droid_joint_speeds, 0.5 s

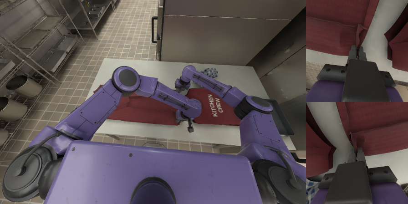R joints 68 32 94 75 -76 -88 -112, 567 -148 15, 0 11 -99, -1 99 11, 8. L joints 92 -20 59 79 -59 -77 117, 336 -148 15, 1 10 -100, 1 -100 -10, 10. Torso joints 828. Base. Head 5 62. Camera 112 6 675, 47 4 -88, 9 -100 0

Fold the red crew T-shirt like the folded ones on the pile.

[-0.01, 0.01, 0.01, 0.01, 0.01, 0.04, -0.03, 0.91, 0.01, -0.01, -0.01, -0.01, 0.04, -0.04, -0.01, 0.90, 0.000, 0.000, 0.000, 0.000, 0.00, 0.00]
